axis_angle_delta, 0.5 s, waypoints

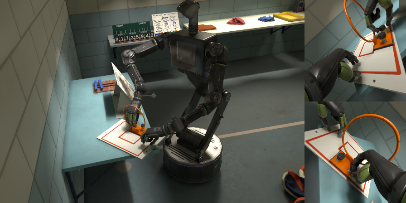R 559 -50 766, 9 -4 -100, 94 32 7, 28, tips 15 25 124, 23 69 126, 6 69 125, -10 40 66, -21 39 59. L 631 137 739, 26 -32 -91, -57 71 -41, 30, tips 15 -25 124, 24 -69 125, 6 -70 125, -10 -40 66, -22 -39 59. Base. Camera 1428 1037 1724, -59 -62 -51, -70 71 -6

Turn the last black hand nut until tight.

right position: 0.1 0.1 0.1; rotation: -0.07 0.04 1.00 13.1; gripper: 1.5; thumb: 0.0 0.8 0.0; index: 0.0 -0.3 -0.1; middle: 0.0 -0.9 0.0; ring: 0.0 0.0 0.0; little: -0.1 0.0 0.0
left position: -0.3 0.1 -0.9; rotation: 0.44 0.82 -0.37 0.3; gripper: 4.3; thumb: -0.2 1.3 0.1; index: 0.0 0.0 0.0; middle: 0.0 0.0 0.0; ring: 0.0 0.0 0.0; little: 0.0 0.0 0.0
base: 0.0 0.0 0.0
